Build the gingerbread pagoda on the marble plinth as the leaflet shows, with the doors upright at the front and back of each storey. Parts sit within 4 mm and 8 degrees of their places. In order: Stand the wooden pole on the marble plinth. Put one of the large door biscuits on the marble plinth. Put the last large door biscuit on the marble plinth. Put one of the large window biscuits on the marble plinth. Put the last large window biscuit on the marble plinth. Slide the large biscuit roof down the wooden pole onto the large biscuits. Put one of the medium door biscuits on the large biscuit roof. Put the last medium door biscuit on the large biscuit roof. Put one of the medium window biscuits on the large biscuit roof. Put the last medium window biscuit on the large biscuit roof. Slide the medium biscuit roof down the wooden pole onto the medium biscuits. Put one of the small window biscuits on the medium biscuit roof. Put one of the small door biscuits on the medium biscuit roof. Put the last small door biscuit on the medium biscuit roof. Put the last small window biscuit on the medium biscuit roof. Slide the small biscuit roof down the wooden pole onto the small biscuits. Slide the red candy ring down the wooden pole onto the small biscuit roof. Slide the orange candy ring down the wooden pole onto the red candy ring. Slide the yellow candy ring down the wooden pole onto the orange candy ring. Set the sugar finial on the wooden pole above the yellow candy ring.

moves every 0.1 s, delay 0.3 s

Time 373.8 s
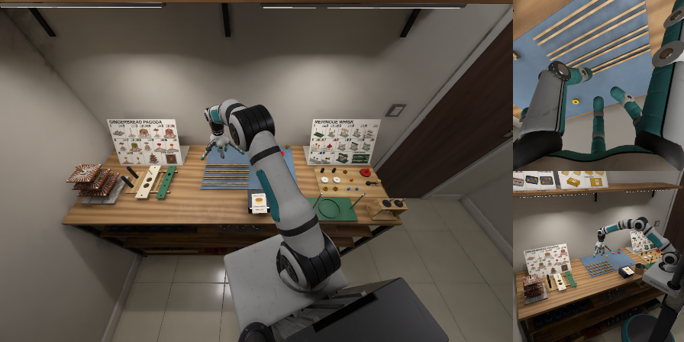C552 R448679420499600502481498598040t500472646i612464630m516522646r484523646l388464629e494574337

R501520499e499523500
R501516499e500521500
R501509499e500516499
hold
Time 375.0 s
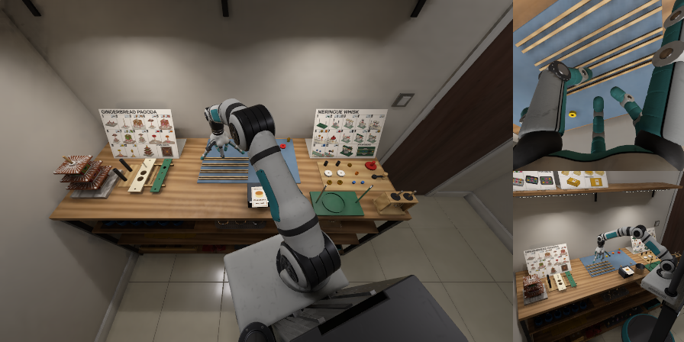C552 R448678420499600502480498598041t500471647i612464630m517523647r483523647l388464629e494572337

R555486522500503501500
R558496524500506501500
R557504524500507500500
R555507524500507499500
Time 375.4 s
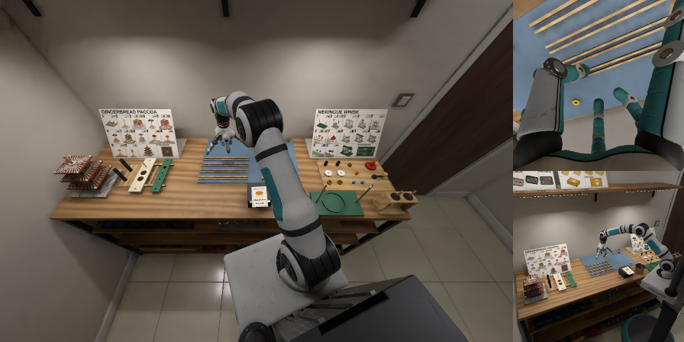C552 R461668425499600503476497597052t500466646i612463630m520527646r481527646l388464629e502567337

R553510523500506499500
R551512521501506500500
R548513520501506500500
R545513519501505500500
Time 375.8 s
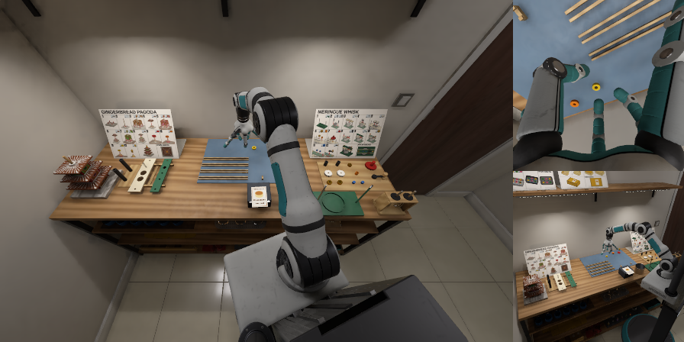C552 R485670436499600503486497599052t500466646i612463630m520527646r480528646l388464629e511571343

R543514519501504500500
R541515518501504499500
R539514516500504499500
R538514516500504500500
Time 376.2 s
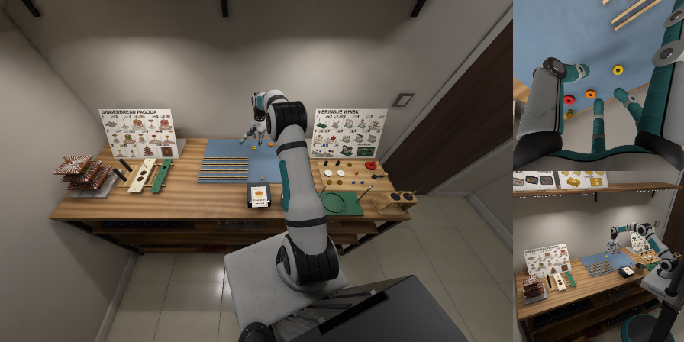C553 R502676444499600503493497600052t500466646i612463630m520527646r480528646l388464629e518576347

R537514516501504500500
R536514515501504500500
R534513514501504500500
R533513514
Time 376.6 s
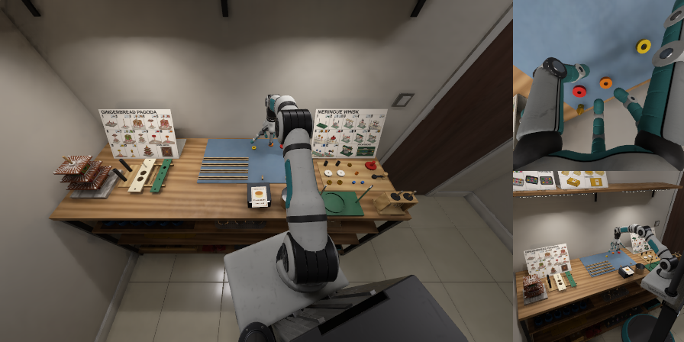C553 R521683452499600503499497600052t500466646i612463630m520527646r480528646l388464629e527588354

R531512513500502499500
R527510511500503499500
R516506506
hold
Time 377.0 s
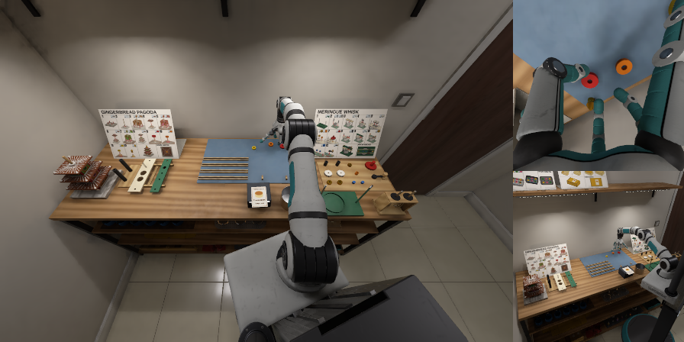C553 R535689459499600504504496600052t500466646i612463630m520527646r480528646l388464629e533601358

hold
hold
hold
hold
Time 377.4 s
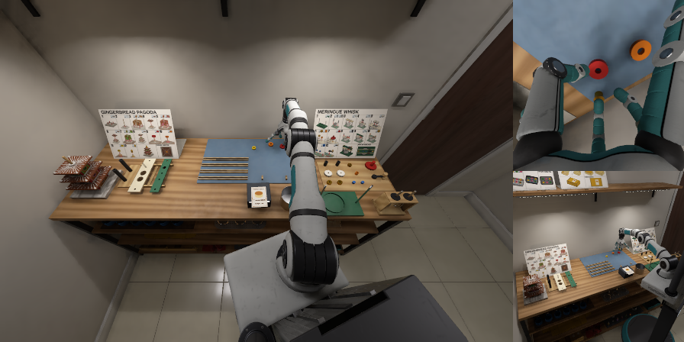C553 R541691461500600504506496600052t500466646i612463630m520527646r480528646l388464629e534606359

R498499499
hold
hold
R500499498
hold
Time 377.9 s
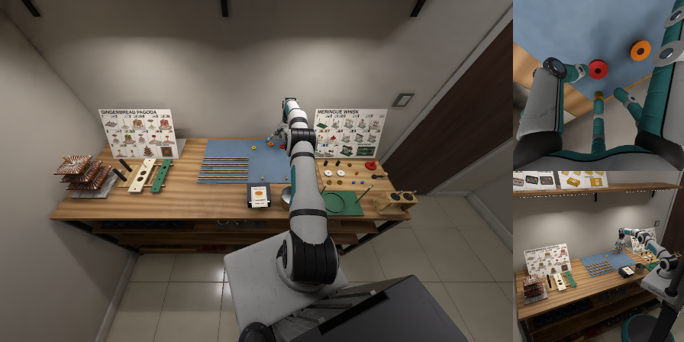C553 R540691461500600504506496600052t500466646i612463630m520527646r480528646l388464629e534606359

R500500498
R500510498
R500522498
R500528498
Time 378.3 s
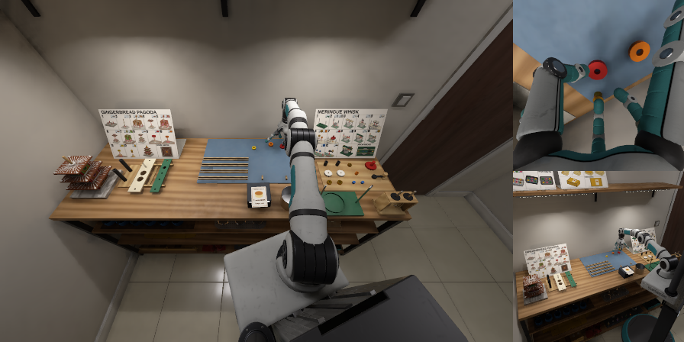C553 R540691461500600504506496600052t500466646i612463630m520527646r480528646l388464629e534606359

R500526498
R500516498
hold
hold
